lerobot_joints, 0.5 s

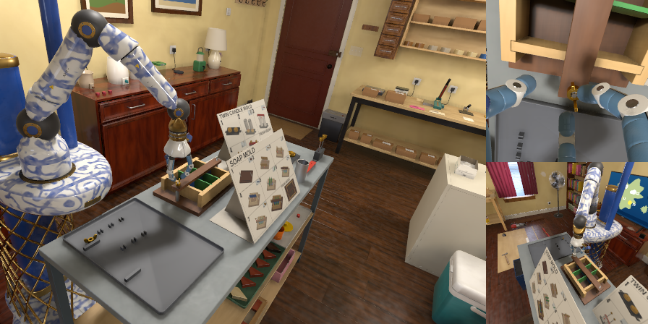R joints -44 25 -2 113 0 42 58, 372 280 966, 1 -1 -100, 96 -27 1, 41, tips 0 -44 147, 18 10 147, -18 10 147. Torso joints 583. Base. Camera 998 -430 1549, -40 79 -47, 85 51 13
{"j1.pos": -44.2, "j2.pos": 24.9, "j3.pos": -2.3, "j4.pos": 113.0, "j5.pos": 0.5, "j6.pos": 41.9, "j7.pos": 57.5, "grip.pos": 29, "thumb_x.pos": 0.0, "thumb_y.pos": -43.5, "thumb_z.pos": 146.9, "index_x.pos": 18.3, "index_y.pos": 10.3, "index_z.pos": 146.7, "middle_x.pos": -18.2, "middle_y.pos": 10.3, "middle_z.pos": 146.5, "t1.pos": 582.8, "forward.pos": 0.0, "left.pos": 0.0, "turn_left.pos": 0.0}

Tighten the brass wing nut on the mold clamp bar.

{"j1.pos": -30.4, "j2.pos": 24.7, "j3.pos": 12.7, "j4.pos": 114.2, "j5.pos": -8.9, "j6.pos": 41.7, "j7.pos": -0.8, "grip.pos": 29, "thumb_x.pos": 0.0, "thumb_y.pos": -44.3, "thumb_z.pos": 146.7, "index_x.pos": 18.4, "index_y.pos": 10.4, "index_z.pos": 146.7, "middle_x.pos": -17.9, "middle_y.pos": 10.2, "middle_z.pos": 147.1, "t1.pos": 582.8, "forward.pos": 0.2, "left.pos": -0.1, "turn_left.pos": 0.0}
